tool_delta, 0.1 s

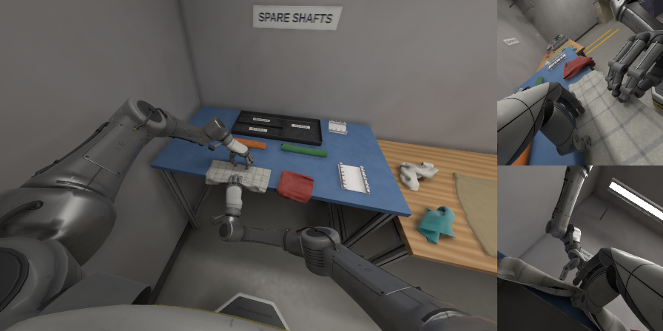R -65 615 493, 9 34 93, 4 -94 34, 13, tips 16 32 134, 25 63 135, 6 61 135, -11 61 132. L -38 618 592, 3 100 0, -98 3 21, 44, tips 14 -20 133, 25 -81 135, 6 -81 135, -11 -81 132. Base. Head 12 46. Camera 635, 0 72 69, 100 0 0

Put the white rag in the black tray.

R500498500500499500492t501504500i500495500m500495500r500494500 L500500502500500500501t500500500i500500500m500500500r500500500 B500500500
